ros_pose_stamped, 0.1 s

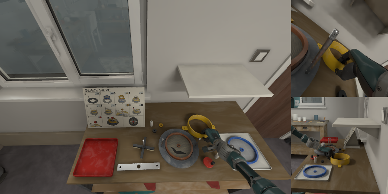R 524 -420 29, 35 1 -94, 94 -3 35, 7, tips 16 36 124, 24 59 126, 7 59 126, -10 43 56, -22 42 51. Base. Camera 133 -9 821, 71 -3 -71, -4 -100 0
pose: {position: {x: 0.5243, y: -0.4201, z: 0.0288}, orientation: {x: 0.707, y: 0.685, z: 0.129, w: 0.121}}
gripper: {position: 0.0073}
thumb: {thumb_x: 0.0160, thumb_y: 0.0364, thumb_z: 0.1235}
index: {index_x: 0.0239, index_y: 0.0586, index_z: 0.1256}
middle: {middle_x: 0.0067, middle_y: 0.0588, middle_z: 0.1256}
ring: {ring_x: -0.0099, ring_y: 0.0433, ring_z: 0.0556}
little: {little_x: -0.0220, little_y: 0.0417, little_z: 0.0508}
base: {forward: 0.0000, left: 0.0000, turn_left: 0.000}

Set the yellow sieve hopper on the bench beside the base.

pose: {position: {x: 0.5244, y: -0.4201, z: 0.0498}, orientation: {x: 0.707, y: 0.685, z: 0.129, w: 0.121}}
gripper: {position: 0.0257}
thumb: {thumb_x: 0.0150, thumb_y: 0.0244, thumb_z: 0.1235}
index: {index_x: 0.0239, index_y: 0.0676, index_z: 0.1246}
middle: {middle_x: 0.0067, middle_y: 0.0698, middle_z: 0.1246}
ring: {ring_x: -0.0099, ring_y: 0.0413, ring_z: 0.0616}
little: {little_x: -0.0210, little_y: 0.0397, little_z: 0.0558}
base: {forward: 0.0001, left: -0.0001, turn_left: 0.000}
